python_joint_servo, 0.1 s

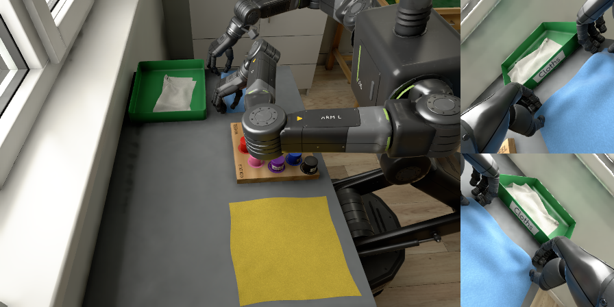R joints 54 79 -47 113 72 -55 15, 490 -359 14, -3 -1 -100, 94 33 -3, 16, tips 15 33 123, 21 63 124, 4 65 124, -12 63 122, -28 64 109. L joints 91 -5 -90 93 44 -93 91, 467 -156 14, -2 0 -100, -100 9 2, 15, tips 15 -34 123, 21 -63 124, 4 -65 125, -12 -63 122, -28 -65 109. Torso joints 152. Base. Camera 476 671 687, -1 -67 -74, -100 1 0
right.servo_j([0.947, 1.382, -0.820, 1.980, 1.261, -0.957, 0.257])
right.gripper.move(0.016)
right.move_thumb(0.015, 0.033, 0.123)
right.move_index(0.021, 0.063, 0.124)
right.move_middle(0.004, 0.065, 0.124)
right.move_ring(-0.012, 0.063, 0.122)
right.move_little(-0.028, 0.064, 0.109)
left.servo_j([1.595, -0.092, -1.569, 1.617, 0.761, -1.616, 1.593])
left.gripper.move(0.015)
left.move_thumb(0.015, -0.034, 0.123)
left.move_index(0.021, -0.063, 0.124)
left.move_middle(0.004, -0.065, 0.125)
left.move_ring(-0.012, -0.063, 0.122)
left.move_little(-0.028, -0.065, 0.109)
torso.move(0.152)
base.move(0.000, 0.000, 0.000)

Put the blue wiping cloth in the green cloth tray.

right.servo_j([0.951, 1.372, -0.819, 1.975, 1.257, -0.964, 0.257])
right.gripper.move(0.001)
right.move_thumb(0.016, 0.038, 0.121)
right.move_index(0.021, 0.060, 0.124)
right.move_middle(0.004, 0.063, 0.124)
right.move_ring(-0.012, 0.062, 0.122)
right.move_little(-0.027, 0.064, 0.109)
left.servo_j([1.596, -0.092, -1.568, 1.612, 0.761, -1.613, 1.589])
left.gripper.move(0.000)
left.move_thumb(0.017, -0.054, 0.116)
left.move_index(0.020, -0.052, 0.122)
left.move_middle(0.004, -0.060, 0.123)
left.move_ring(-0.012, -0.061, 0.122)
left.move_little(-0.027, -0.063, 0.109)
